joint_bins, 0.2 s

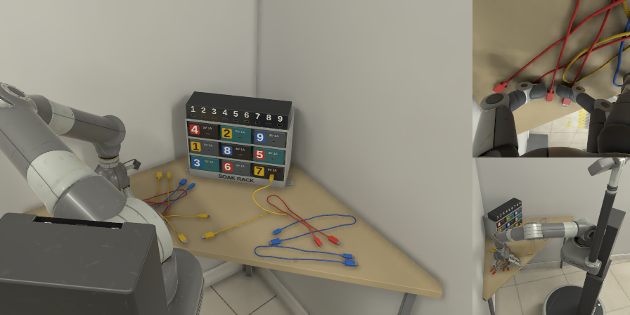R joints -59 72 -48 91 51 67 98, 561 270 4, -10 7 -99, -69 -72 2, 14, tips 0 -20 157, 30 125 157, 0 18 160, -30 125 157. Torso joints 813. Base. Camera -419 -239 955, 80 10 -59, 12 -99 -1

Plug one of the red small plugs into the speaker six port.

128 128 128 128 128 128 128 17 128 132 127 128 128 128 128 124 128 128 128 128 128 128 128 128
